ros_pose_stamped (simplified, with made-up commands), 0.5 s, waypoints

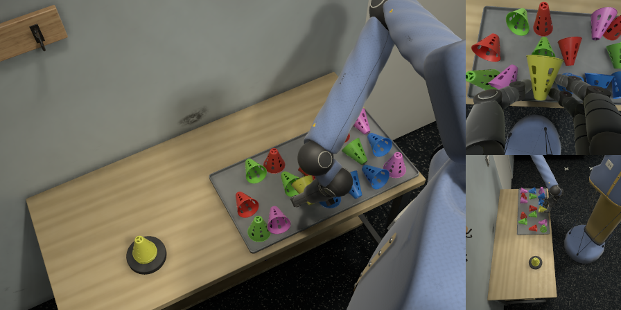R 479 -329 122, 40 -23 -88, -50 -87 0, 35, tips 0 -32 176, 15 31 178, -15 21 178. Base. Camera 55 487 1570, 39 -45 -80, -82 -57 -8
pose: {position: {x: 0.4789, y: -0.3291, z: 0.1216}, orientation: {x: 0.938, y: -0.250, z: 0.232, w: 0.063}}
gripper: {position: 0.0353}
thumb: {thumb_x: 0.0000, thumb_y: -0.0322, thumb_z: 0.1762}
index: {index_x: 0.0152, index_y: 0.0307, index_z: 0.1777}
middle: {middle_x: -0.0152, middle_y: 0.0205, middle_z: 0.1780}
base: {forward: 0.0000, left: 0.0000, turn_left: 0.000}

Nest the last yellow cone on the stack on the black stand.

pose: {position: {x: 0.5188, y: -0.2842, z: 0.1434}, orientation: {x: 0.943, y: -0.275, z: 0.186, w: 0.036}}
gripper: {position: 0.0203}
thumb: {thumb_x: 0.0000, thumb_y: -0.0241, thumb_z: 0.1743}
index: {index_x: 0.0152, index_y: 0.0241, index_z: 0.1764}
middle: {middle_x: -0.0152, middle_y: 0.0130, middle_z: 0.1759}
base: {forward: -0.0001, left: -0.0002, turn_left: -0.001}
